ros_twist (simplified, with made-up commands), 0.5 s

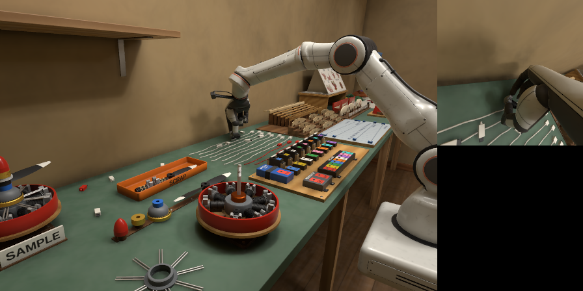R 810 -188 4, -5 -4 -100, 70 -71 0, 13, tips 24 43 154, 25 91 156, 9 62 105, -14 57 94, -30 56 85. Base. Camera 111 821 334, 59 -76 -29, -79 -62 1

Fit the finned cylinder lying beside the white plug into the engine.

twist: {linear: {x: 0.000, y: 0.000, z: 0.000}, angular: {x: 0.00, y: 0.00, z: 0.00}}
gripper: {position: 0.004}
thumb: {thumb_x: 0.000, thumb_y: 0.010, thumb_z: 0.000}
index: {index_x: 0.000, index_y: -0.014, index_z: 0.000}
middle: {middle_x: 0.000, middle_y: 0.000, middle_z: 0.000}
ring: {ring_x: 0.000, ring_y: 0.000, ring_z: 0.000}
little: {little_x: 0.000, little_y: 0.000, little_z: 0.000}
cmd_vel: {linear: {x: 0.000, y: 0.000}, angular: {z: 0.000}}
